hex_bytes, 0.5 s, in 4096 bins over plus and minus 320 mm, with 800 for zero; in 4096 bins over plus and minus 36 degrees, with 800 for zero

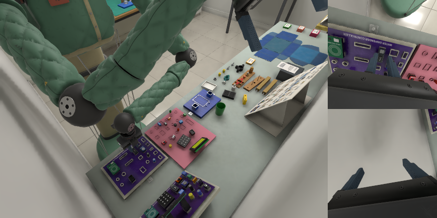R 191 157 306, 28 57 -77, -33 81 48, 110. L -202 814 447, 0 100 0, 72 0 70, 26. Camera 1649, -5 76 65, 100 6 0

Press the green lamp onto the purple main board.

7F98017FA800800800000880B2F7AA7F97FB7FFC9F
